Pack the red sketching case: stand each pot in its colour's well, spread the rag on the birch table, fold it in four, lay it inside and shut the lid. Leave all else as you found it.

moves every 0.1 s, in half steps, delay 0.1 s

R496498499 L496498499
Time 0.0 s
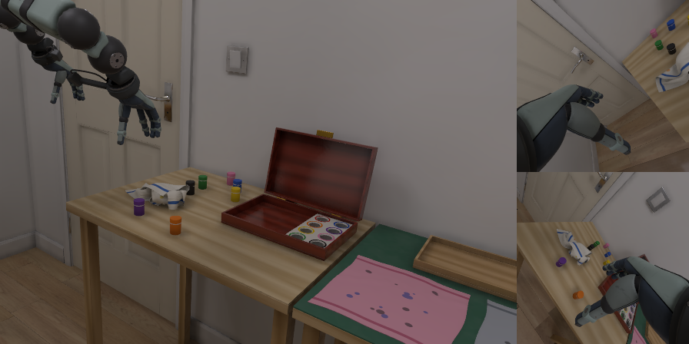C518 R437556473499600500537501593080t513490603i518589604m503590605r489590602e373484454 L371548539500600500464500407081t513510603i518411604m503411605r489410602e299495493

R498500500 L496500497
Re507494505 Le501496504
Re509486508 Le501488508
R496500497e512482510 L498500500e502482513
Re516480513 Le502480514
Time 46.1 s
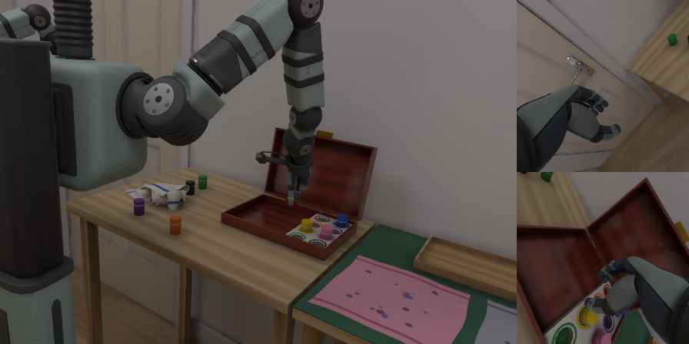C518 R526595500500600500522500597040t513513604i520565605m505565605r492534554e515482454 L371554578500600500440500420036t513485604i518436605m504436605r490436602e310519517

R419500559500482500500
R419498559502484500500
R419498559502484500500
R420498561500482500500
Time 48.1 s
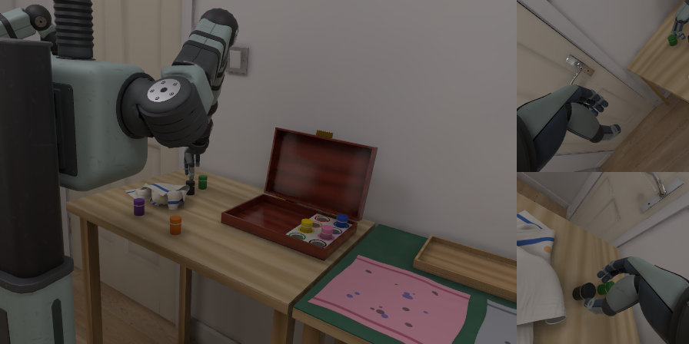C518 R457602554500600500472500596040t513512604i520566605m505566605r492534555e478495494 L371554578500600500440500420036t513485604i518436605m504436605r490436602e310519517

hold
R503500496
R502502498t500502500i500499500m500499500
R502514498t500505500i500495500m500496500
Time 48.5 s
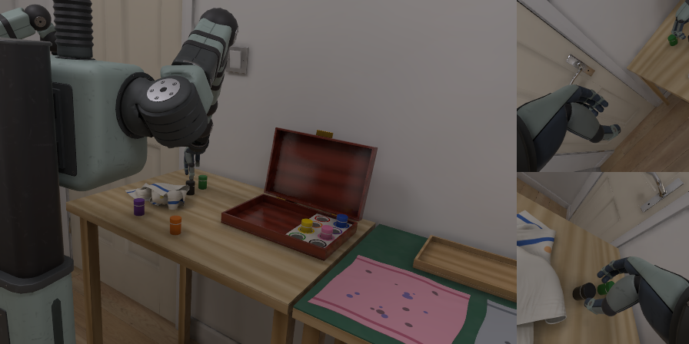C518 R457603554500600500472500596040t513513604i520565605m505565605r492534555e478495494 L371554578500600500440500420036t513485604i518436605m504436605r490436602e310519517

R502528500
R500528500m500496500
R500520498t500503500i500496500m500496500
R500508498t500503500i500496500m500496500
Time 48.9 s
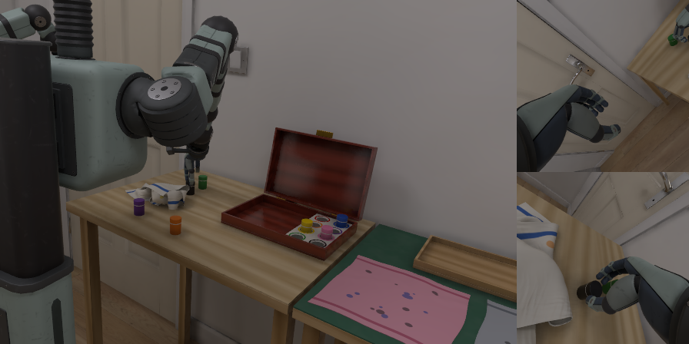C518 R457608555500600500472500596030t513517604i520560605m505560605r492534555e478500497 L371554579500600500440500420036t513485604i518436605m504436605r490436602e310519517

R500502498m500496500
Rt500503500i500496500m500496500
R501500496500498502500t500503500m500496500
Rt500498500i500498500m500496500
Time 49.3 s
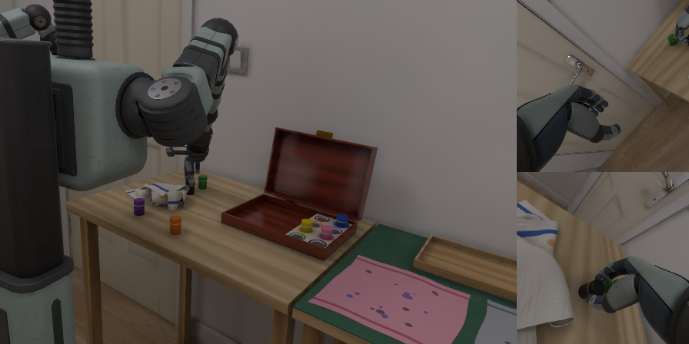C518 R457609555500600500472500596024t513519604i520556605m505556605r492534555e479500497 L371554578501600500440500420036t513485604i518436605m504436605r490436602e310519517

R503498496500500500500t500504500i500499500m500499500
Rt501510498i499497499m500497498r500500498
R500500498t501515497i499495499m500496498
R500496498m500495498r500500497
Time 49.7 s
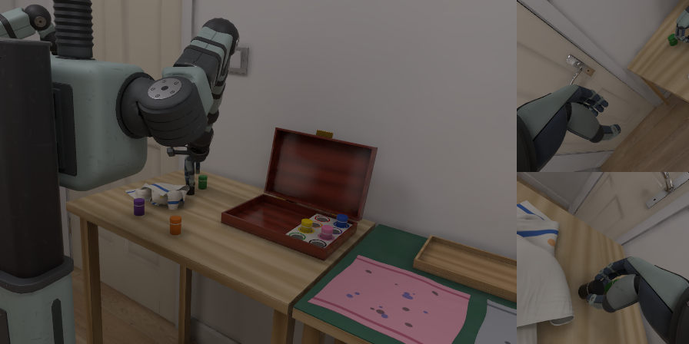C518 R457609554500600500472500596023t513520604i520556605m505556605r492534554e479500497 L371554578500600500440500420036t513485604i518436605m504436605r490436602e310519517

R500480498t501513497i499493498m500493498
R503462496i499492498r500500498
R510438492r500500498
R519422483500502500500r500500498
